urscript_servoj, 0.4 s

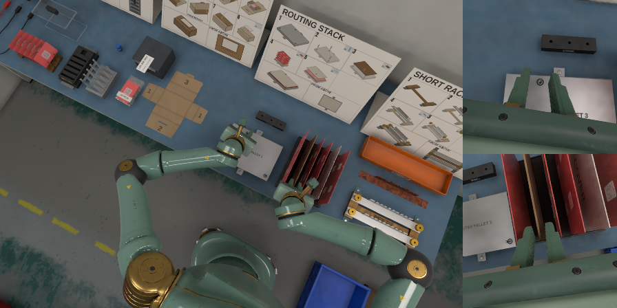R joints 99 11 -105 110 83 -99 -45, 477 11 141, 55 2 -84, 4 -100 0, 17. L joints 57 49 -66 108 48 -78 -103, 580 245 82, 67 1 -74, -9 -99 -9, 28. Torso joints 312. Base. Camera 290 151 1101, 18 9 -98, 48 -87 0
servoj([1.7278, 0.1879, -1.8353, 1.9258, 1.4443, -1.7285, -0.7919]) # right
rq_move(215) # right
servoj([0.9928, 0.8550, -1.1545, 1.8859, 0.8448, -1.3680, -1.8056]) # left
rq_move(191) # left
set_torso([0.312])
set_base([0.000, 0.000, 0.0000])

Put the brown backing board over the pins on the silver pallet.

servoj([1.6925, 0.1873, -1.8450, 1.8840, 1.3945, -1.6946, -0.8285]) # right
servoj([0.9123, 0.8994, -1.1646, 1.9955, 0.5156, -1.3166, -1.7371]) # left
